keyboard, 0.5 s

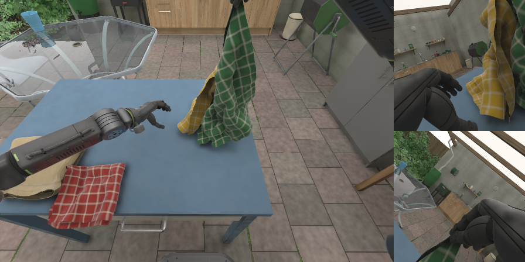R 85 101 452, -16 87 48, -27 -50 82, 0, tips 13 35 106, 19 42 106, 5 42 108, -11 39 102, -23 40 92. L -117 454 443, 54 81 23, -25 42 -87, 56, tips 13 -5 104, 18 -73 105, 3 -73 106, -11 -74 102, -23 -76 91. Base. Head 0 50. Camera 1343, 0 77 64, 100 0 0

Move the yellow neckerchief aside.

L> d36 f20 s1 k10 q5 l13
